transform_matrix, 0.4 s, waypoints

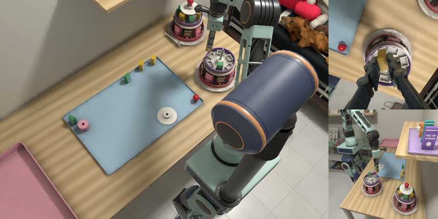R 453 -329 244, 0 0 -100, 62 -78 -1, 18. Base. Camera -136 499 1374, 36 -34 -87, -66 -75 2
matrix: 0.784 0.621 -0.003 0.453 0.621 -0.784 0.005 -0.329 0.001 -0.006 -1.000 0.244; gripper: 0.018
base: 0.000 0.000 0.000

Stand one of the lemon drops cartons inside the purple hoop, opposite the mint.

matrix: 0.772 0.635 -0.004 0.439 0.635 -0.773 0.001 -0.399 -0.003 -0.003 -1.000 0.231; gripper: 0.017
